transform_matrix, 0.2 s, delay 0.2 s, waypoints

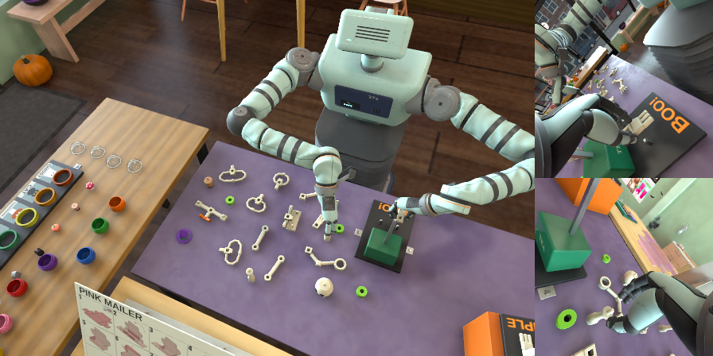R 552 35 101, 0 0 -100, 92 39 0, 34, tips 13 16 104, 18 63 105, 4 62 105. L 440 224 92, 0 0 -100, 0 100 0, 16, tips 12 -26 106, 19 -55 106, 2 -54 108. Base. Camera 1064 135 1098, -49 -28 -82, -41 91 -7
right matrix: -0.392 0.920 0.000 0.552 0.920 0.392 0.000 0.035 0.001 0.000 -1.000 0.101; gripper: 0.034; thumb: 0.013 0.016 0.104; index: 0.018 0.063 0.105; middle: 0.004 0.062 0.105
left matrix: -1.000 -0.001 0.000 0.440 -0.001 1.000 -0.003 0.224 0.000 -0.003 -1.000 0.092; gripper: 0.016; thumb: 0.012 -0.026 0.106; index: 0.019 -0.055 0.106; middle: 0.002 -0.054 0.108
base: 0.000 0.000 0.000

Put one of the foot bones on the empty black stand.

right matrix: -0.390 0.921 0.004 0.553 0.921 0.390 -0.005 0.036 -0.006 0.002 -1.000 0.101; gripper: 0.033; index: 0.018 0.063 0.106
left matrix: -1.000 -0.001 -0.001 0.440 -0.001 1.000 -0.004 0.228 0.001 -0.004 -1.000 0.060; gripper: 0.001; thumb: 0.011 -0.038 0.104; index: 0.019 -0.051 0.105; middle: 0.003 -0.047 0.106
